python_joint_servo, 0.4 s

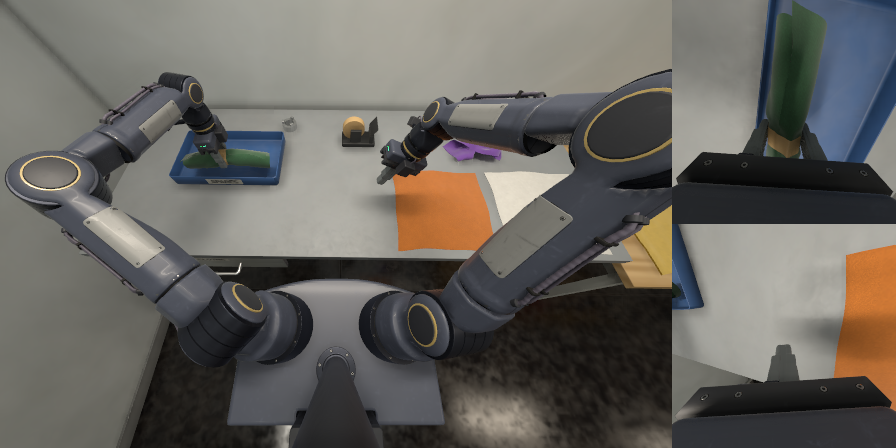R joints -6 23 -5 103 9 53 -3, 448 -133 964, 0 43 -90, -1 -90 -43, 0. L joints 42 50 58 71 -61 85 -71, 557 364 935, 0 0 -100, 100 7 0, 42. Torso joints 495. Base. Head 0 63. Camera 38 2 1489, 45 0 -89, 0 -100 0
right.servo_j([-0.110, 0.409, -0.087, 1.806, 0.157, 0.927, -0.059])
right.gripper.move(0.000)
left.servo_j([0.739, 0.877, 1.010, 1.231, -1.070, 1.475, -1.244])
left.gripper.move(0.042)
torso.move(0.495)
base.move(0.000, 0.000, 0.000)
head.move(-0.002, 1.100)

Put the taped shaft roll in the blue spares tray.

right.servo_j([-0.109, 0.408, -0.087, 1.807, 0.157, 0.926, -0.060])
left.servo_j([0.743, 0.905, 1.004, 1.178, -1.086, 1.479, -1.362])
left.gripper.move(0.032)
